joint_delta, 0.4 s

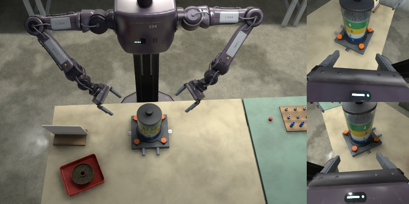R joints 25 93 -78 129 -9 10 -140, 309 -180 165, 28 71 -64, 93 -37 0, 110. L joints 61 94 -113 129 -11 10 -141, 308 187 165, 29 -70 -65, -92 -38 0, 110. Torso joints 810. Base. Camera 1251 -11 1643, -54 2 -84, 4 100 0

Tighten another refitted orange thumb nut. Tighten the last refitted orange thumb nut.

done
